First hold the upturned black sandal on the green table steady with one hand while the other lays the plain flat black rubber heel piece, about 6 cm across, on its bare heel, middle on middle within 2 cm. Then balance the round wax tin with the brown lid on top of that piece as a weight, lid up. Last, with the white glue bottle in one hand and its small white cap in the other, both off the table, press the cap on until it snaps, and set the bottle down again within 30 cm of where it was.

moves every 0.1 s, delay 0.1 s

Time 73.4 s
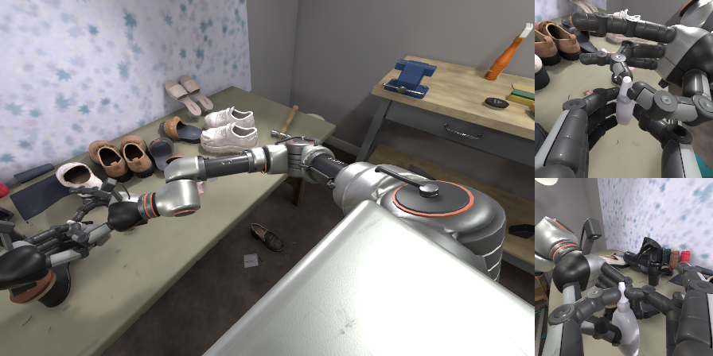C547 R394600307404501473473499596003t500487629i523578645m500508631r477578645e527597357 L397613306538549578592487463016t500519644i523487646m500486647r477486646e355554183

Rt500498500
Rt500498499m500502499
Rt500498499m500502499
Rt500494499i500506497m500508499r500506497
Rt500488500i500515492m500514499r500514492
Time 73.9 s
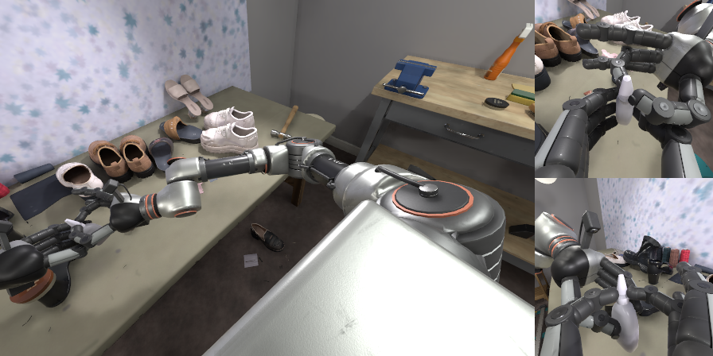C547 R395602307404502473473499596011t500483629i523579645m500512631r477579645e527597357 L396612306538548579592487463016t500519644i523487646m500485647r477486646e355553182

Rt500481500i500517491m500517500r500514492
Rt500484501i500516490m500514500r500513491
Rt500490501i500511491r500512492
Rt500494501i500507494r500509493
Rt500495501r500507495
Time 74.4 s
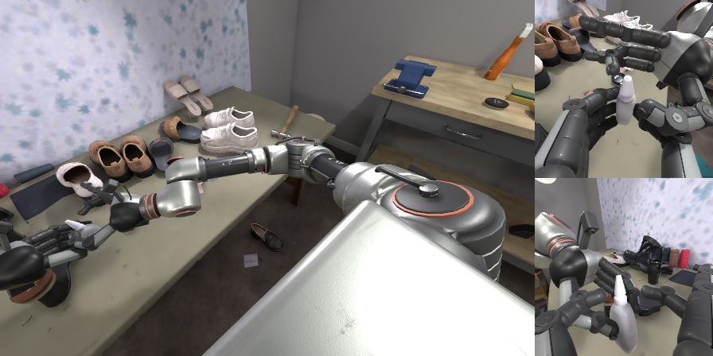C547 R395602307404502473473499596044t500468629i523598633m500530630r477600632e527597357 L397612305538548579592488463016t500519644i523488646m500486647r477486646e355554182

Ri500503498
R502500499
R507499500i500504496r500503497
R515497503i500503497
R528495508t500498500i500502498
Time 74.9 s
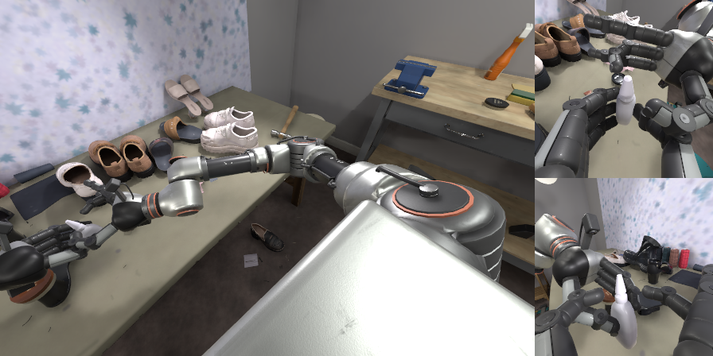C547 R398601308404502473473500596047t500465630i523602630m500530630r477600631e530597358 L396612305538548579592488463016t500519644i523488646m500486647r477486646e355554182

R539493513t500501499r500504497 L500500502
R545491520500503500500t500503499 L499502506
R546490525500505500500t500504499r500503497 L497505514499500501500
R542491527500506500500t500503500r500501499 L494509526498500503500
R534492526500506500500 L492513537498501504500
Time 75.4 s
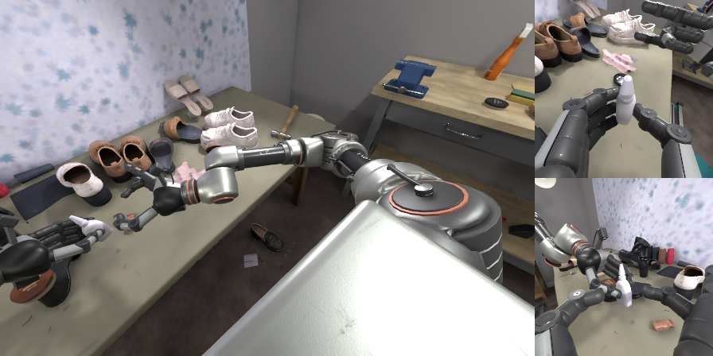C547 R421597319402503480480500598045t500467629i523602629m500530630r477603629e556594361 L395614312537550578592489463016t500519644i523488646m500486647r477486646e355553190

R523495520500505501500 L490517546498501504500
R514497512500503501500 L488518551498501505500
R506499505 L487518552499501505500
L487518552499501505500
L488519551498501506500
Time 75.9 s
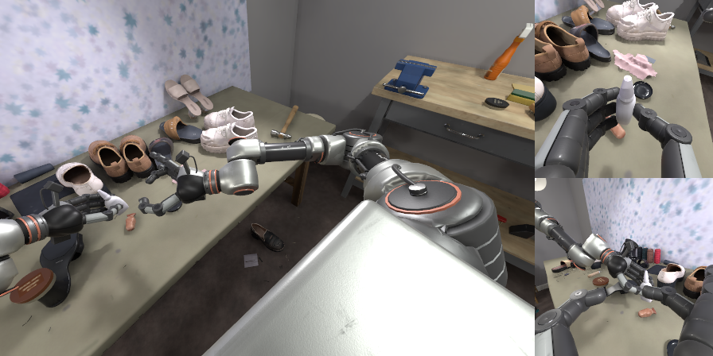C547 R428595325401502485485499599044t500468629i523602629m500530630r477603629e565593359 L389624339536556575591495460016t500519644i523488646m500486647r477486646e360552220

L488521550498501506500
L489525547499500504500
L490528542
R500500500 L492526532
L494521522
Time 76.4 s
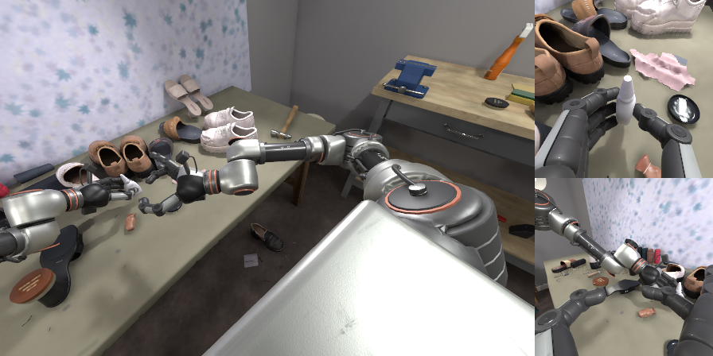C547 R428595325401502485485499599044t500468629i523602629m500530630r477603629e566593359 L383638364534559573591499458016t500519644i523488646m500486647r477486646e375560247

L496515512
L499511504m500516493
L499509501
L500508500
L500505500500500501500
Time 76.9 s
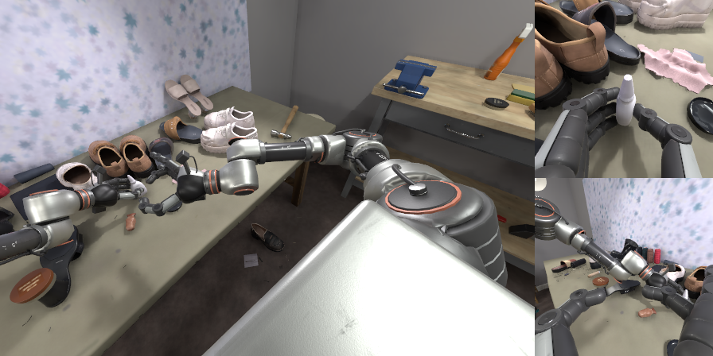C547 R428595325401502485484499599044t500468629i523602629m500530630r477603629e565593360 L382643367533559574591500459016t500519644i523488646m500486646r477486646e378566252

hold
hold
hold
hold
hold
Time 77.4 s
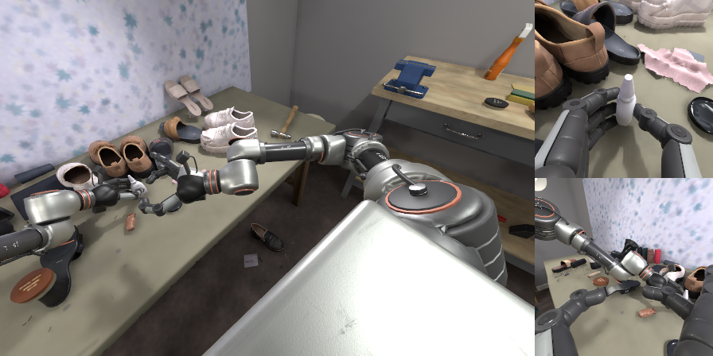C547 R428595325401502484484499599044t500468629i523602629m500530630r477603629e565593360 L382643367533559574591500459016t500519644i523488646m500486646r477486646e378566252

R499501502
hold
R499500501
hold
hold
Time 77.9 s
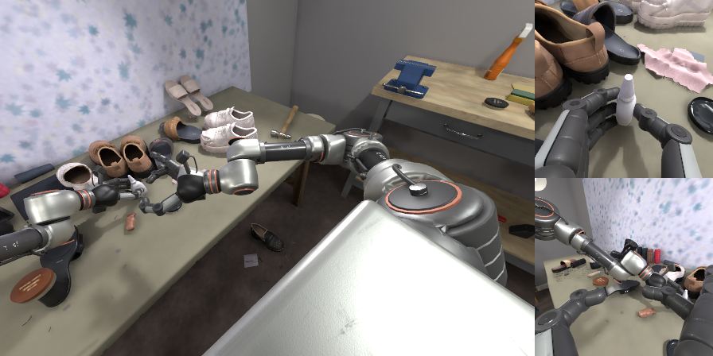C547 R428595326401502484484499599044t500468629i523602629m500530630r477603629e565593360 L382643367533559574591500459016t500519644i523488646m500486646r477486646e378566252

L499501501
hold
hold
hold
hold
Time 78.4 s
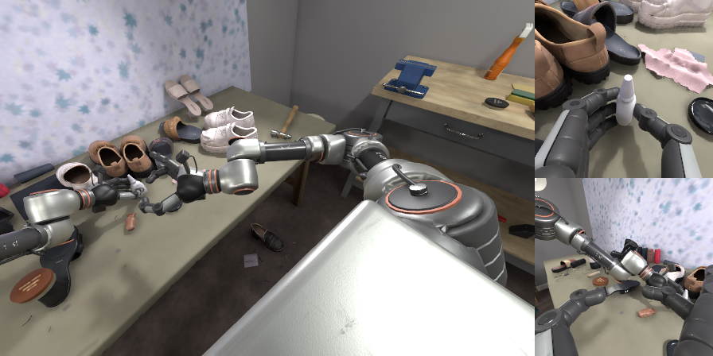C547 R428595326401502484484499599044t500468629i523602629m500530630r477603629e565593360 L382643367533559574591500459016t500519644i523488646m500486646r477486646e378565252

L500500500
hold
hold
hold
Lt500484494i500509497m500511496r500508498
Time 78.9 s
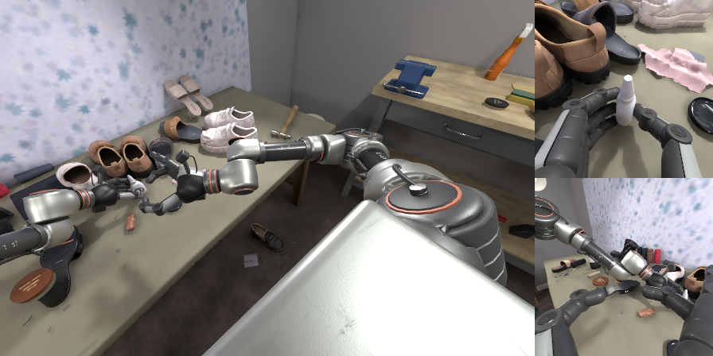C547 R428595325401502484484499599044t500468629i523602629m500530630r477603629e565593360 L382642367533559574591500459016t500519644i523488646m500486646r477486646e378565252

Lt500495498i500503499m500503499r500502499
Lt500501500i500499500m500499500r500499500
Lt500501500i500498500m500499500r500499500
Lt500501500i500498500m500498500r500498500
Lt500502500i500498500m500498500r500498500
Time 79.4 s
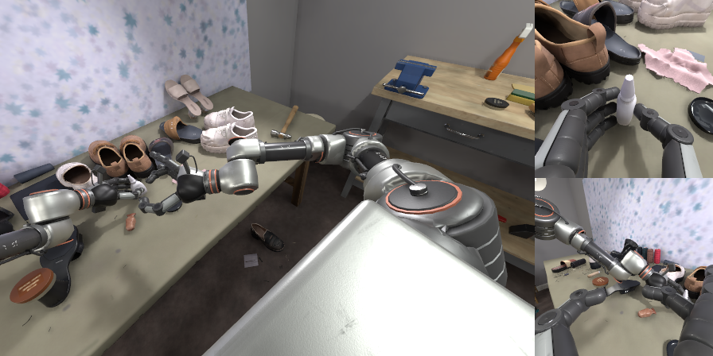C547 R428595325401502484484499599044t500468629i523602629m500530630r477603629e565593360 L382642367533559574591500459020t500522645i523486647m500484647r477485646e378565252

Lt500506500i500492500m500492500r500492500
Lt500514500i500485500m500487500r500486500
Lt500517500i500482500m500483500r500482500
Lt500513500i500485500
Lt500506500m500492500
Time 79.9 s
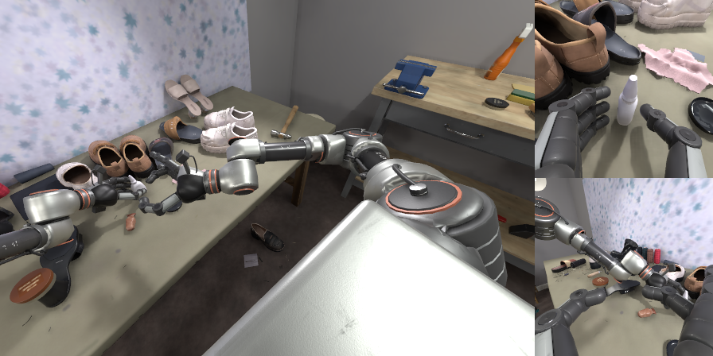C547 R428595325401502484484499599044t500468629i523602629m500530630r477603629e565593360 L382643367533559574591500459050t500536645i523468647m500468647r477468646e378565252

hold
hold
hold
hold
hold
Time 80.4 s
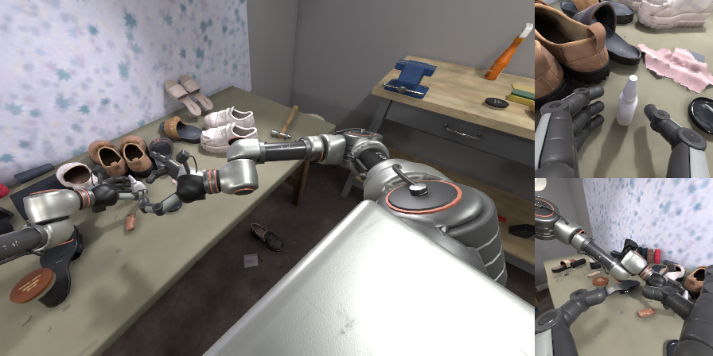C547 R428595325401502484484499599044t500468629i523602629m500530630r477603629e565593360 L382643367533559574591500459055t500538645i523465647m500465647r477465646e378565252

L499500499
L497499494
L495497488
R499500500500501500500 L492491481
L491484477
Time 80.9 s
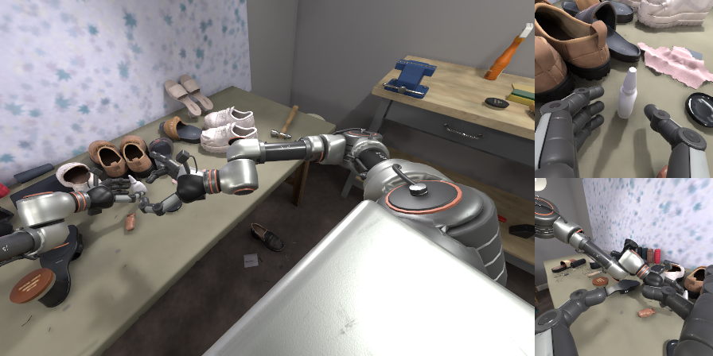C547 R428595326401502485485499599044t500468629i523602629m500530630r477603629e565593359 L380641362533559574591500459055t500538645i523465647m500465647r477465646e374562247

L490477476
L490471477
L490466478
L491465480
L493473486
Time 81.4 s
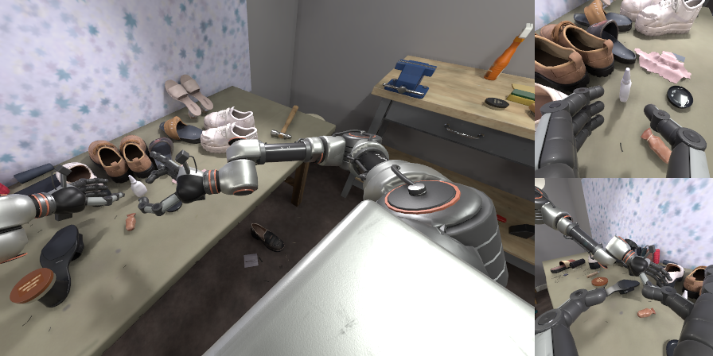C547 R428595326401502485485499599044t500468629i523602629m500530630r477603629e565594359 L375624350533559574591501459055t500538645i523465647m500465647r477465646e366547233

L496484491
L498493497
hold
hold
hold
